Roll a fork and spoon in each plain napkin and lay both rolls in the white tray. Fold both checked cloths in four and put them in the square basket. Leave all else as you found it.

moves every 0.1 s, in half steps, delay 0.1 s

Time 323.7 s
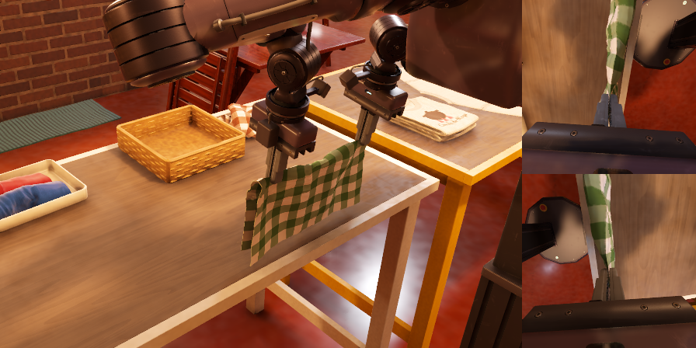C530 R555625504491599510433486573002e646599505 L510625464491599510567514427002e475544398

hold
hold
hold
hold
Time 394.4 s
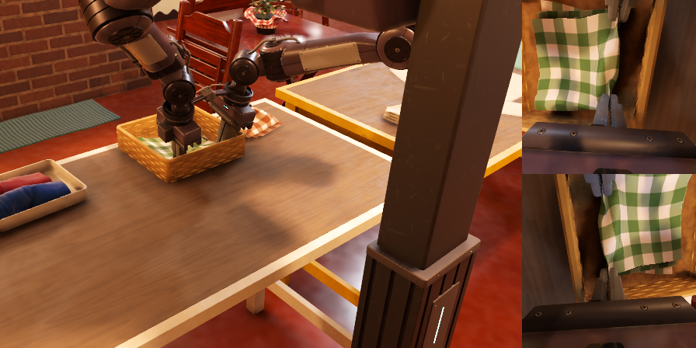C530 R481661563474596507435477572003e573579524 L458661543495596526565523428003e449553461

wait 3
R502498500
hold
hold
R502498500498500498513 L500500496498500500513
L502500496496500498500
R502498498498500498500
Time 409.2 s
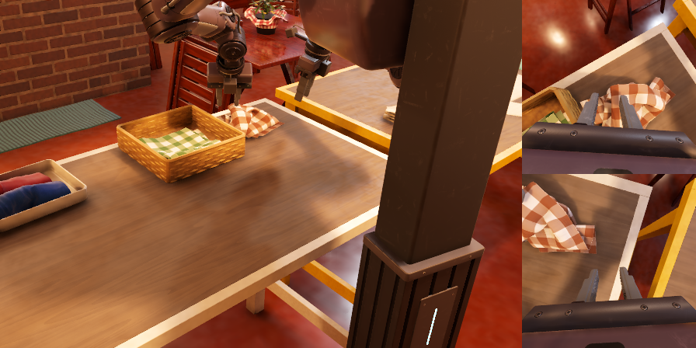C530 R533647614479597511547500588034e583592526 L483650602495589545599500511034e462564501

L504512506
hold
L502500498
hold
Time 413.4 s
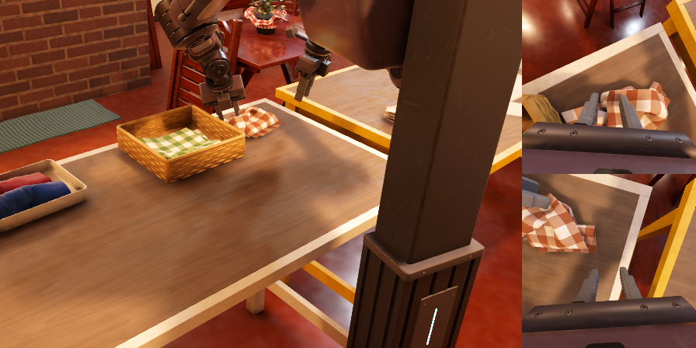C530 R533647614479597511547500589034e583592525 L484660606516587547597476511030e470567504

hold
hold
L502498496500500500495
hold
L504496496500500500495
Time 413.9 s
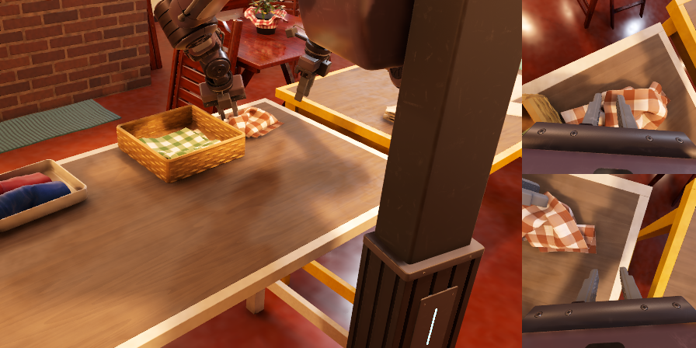C530 R533647614479597511547500589034e583592526 L485660605516587547597476511024e469567504

L506496498
L506496498500500500495
hold
L504496496502500500496
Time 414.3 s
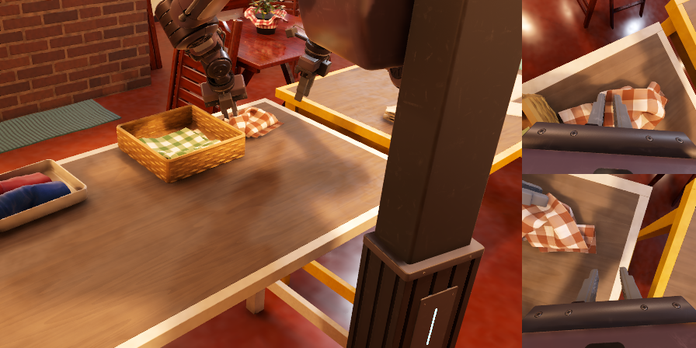C530 R533647614479597511547500589034e583592526 L486660606516587547597476511014e470567504

L504496496
L504496496500500500497
L506496498
L506496498500500500497
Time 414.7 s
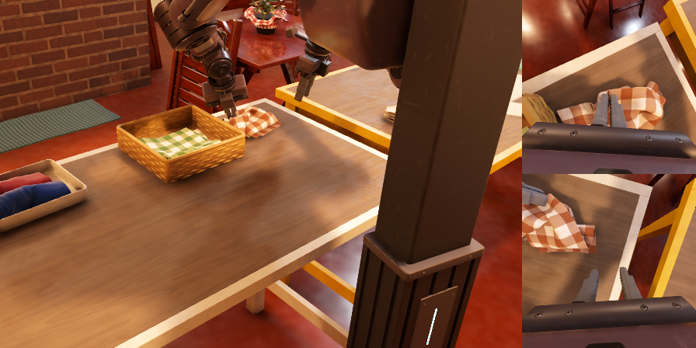C530 R533647614479597511547500589034e583592526 L486660606516586548596476511003e469568503

hold
hold
L500498496500500500504
hold
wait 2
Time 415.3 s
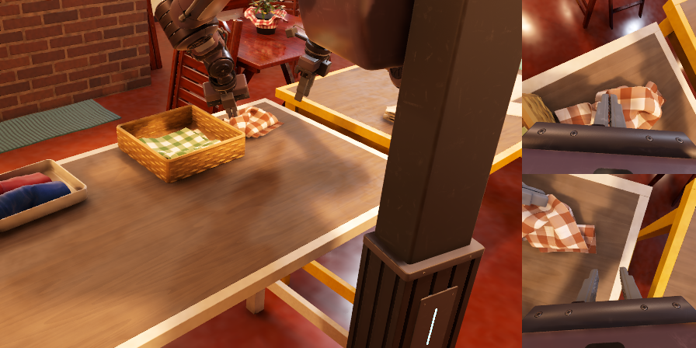C530 R533647614479597511547500589034e583592526 L487660606516586547596476511002e470567504

hold
hold
hold
L500492496500500502500e498490506
L500484494
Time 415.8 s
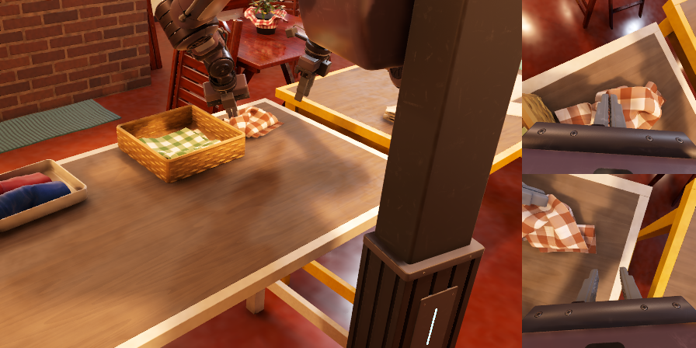C530 R533647614479597511547500589034e583592526 L487659606516586547596476511002e470567504

L498478494500500504500
L498476492500500506500
L498474492500500506500
L496472492500500506500
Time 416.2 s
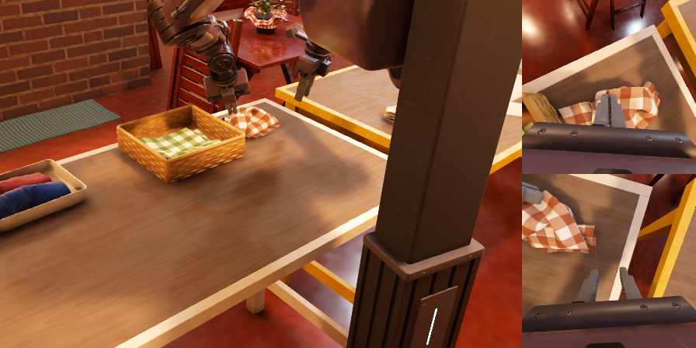C530 R533647614479597511547500589034e583592525 L487656605514587547597479511002e466566502

L496472492498500506500
L494472490498500506500
L492470486498500506500
L491468480498502506500
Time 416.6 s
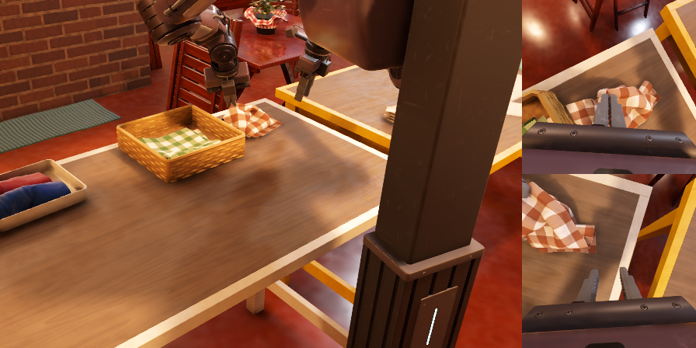C530 R533647614479597511547500589034e583592525 L485650604510588546598484511002e462565501

L489468478498500506500
L487470478498500506500
L489468480496500506500
L489468480496500506500
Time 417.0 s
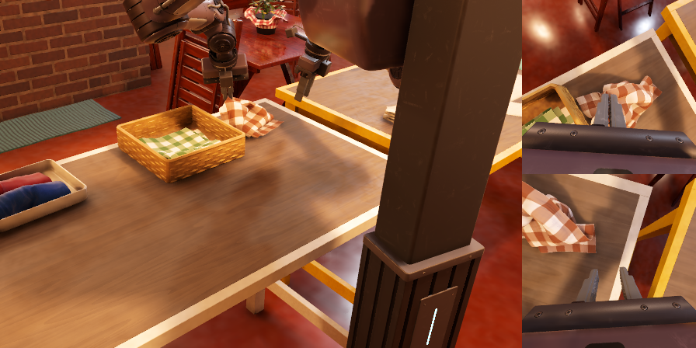C530 R532647614479597511547500589034e583592525 L483643600506589545599488511002e457563497

L489468480496500506500
L489468480498500506500
L489468480498500506500
L489470480496502506500e488482500
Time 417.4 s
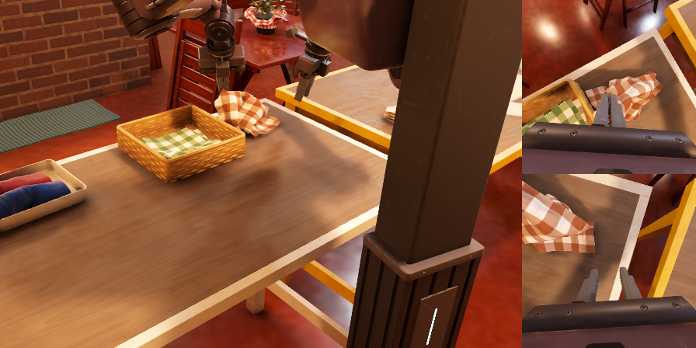C530 R533647614479597511547500589034e583592526 L480636596502590543599493511002e453561495

L493476484
L494482488498500504500
hold
hold
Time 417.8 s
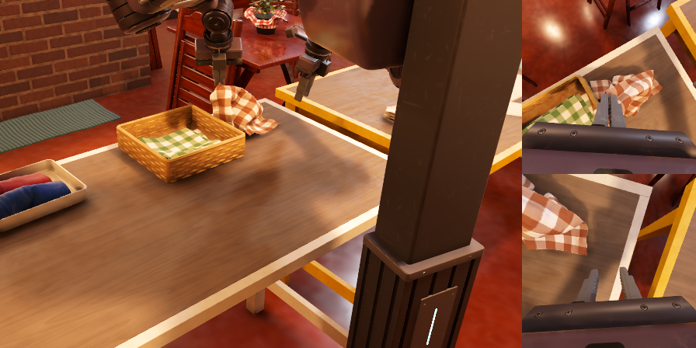C530 R532647614479597511547500589034e583592526 L478631592499591541599497511002e450558494

hold
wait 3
L504498498
hold
hold
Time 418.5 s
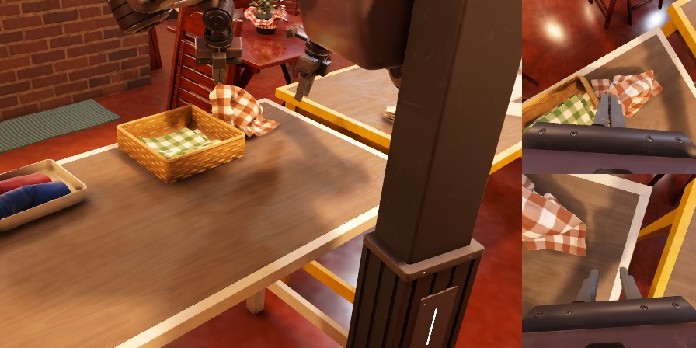C530 R532647614479597511547500589034e583592526 L478631592498591541599497511002e450558494

hold
hold
R492504492500504500500
R482512485500508500500
R473522479498510500500
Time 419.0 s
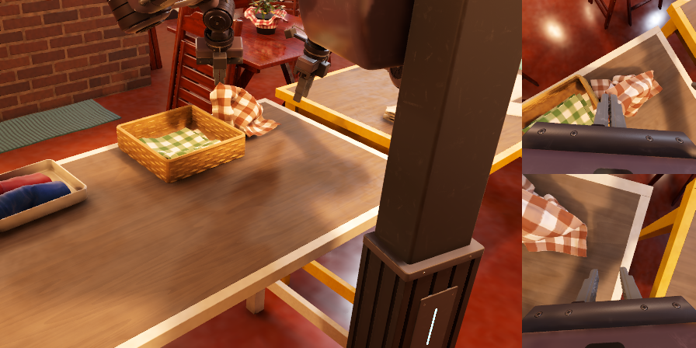C530 R531648613479597511548500588034e583592525 L478631592498591541599497511002e450558494

R467526477496514500500
R463526477496516500500
R465528477496514500500
R471528479496510500500
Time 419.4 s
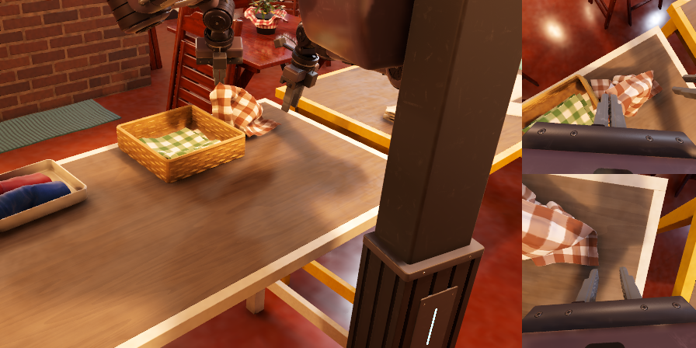C530 R523654609480598511557503582034e581592525 L478631592498591541599497511002e450558494

R476526485498508500500
R482526491
R488526496
R492522498500500500500
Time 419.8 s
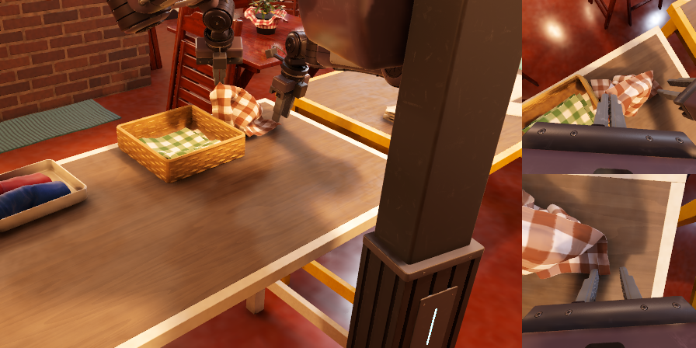C530 R518661606481598510561504579034e579591526 L478631592498591541599497511002e450558494

R496518498
R500512498
R502508498
R502506498
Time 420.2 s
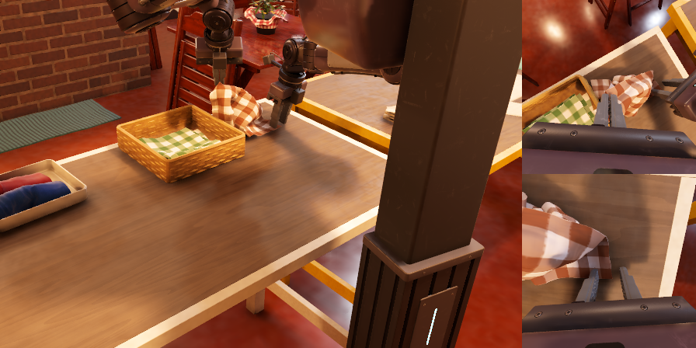C530 R517665606481598510561504579034e578590527 L478631592498591541599497511002e450558494

R502504498
hold
hold
R502502498500500500495
hold
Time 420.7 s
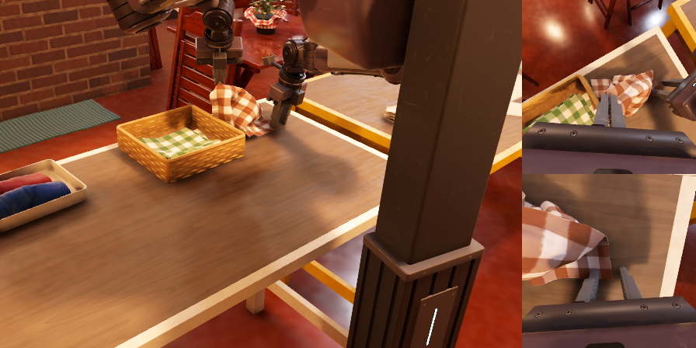C530 R517665606481598510561503579034e578590528 L478631592498591541599497511002e450558494

hold
hold
hold
hold
R500502498500500500495
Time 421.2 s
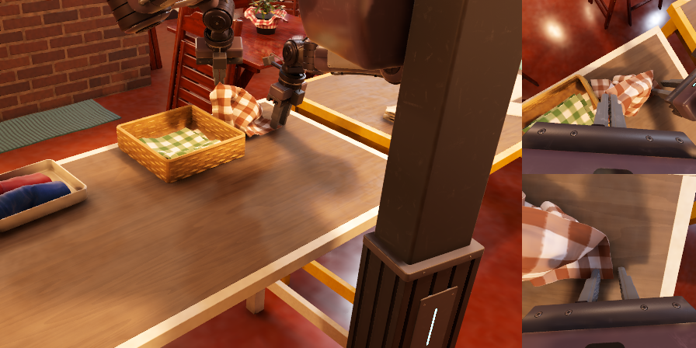C530 R517665606481598510561504579029e578590528 L478631592498591541599497511002e450558494

R500502496
R500502494500500500495
R498502492
R498502492500500500495
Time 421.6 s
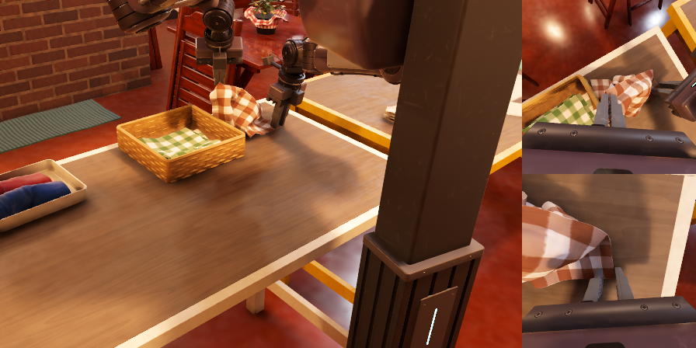C530 R517665606481598510561504579019e578590528 L478631592498591541599497511002e450558494

R498502492
R498502492500500500495
R498502492
R498504492500500500497
